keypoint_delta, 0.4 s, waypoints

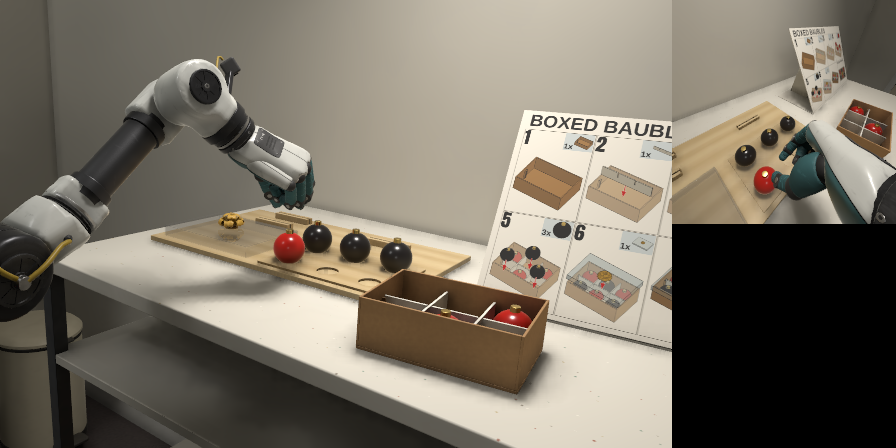R -61 198 904, 7 84 54, 99 0 -14, 8, tips 15 30 124, 15 63 125, 6 43 74, -10 41 66, -21 39 60. Base. Camera 315, 1 25 97, 100 -5 0

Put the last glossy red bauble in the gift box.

R499515507504499500495499501t500500500i499501501m500500499l500500500 B500500500
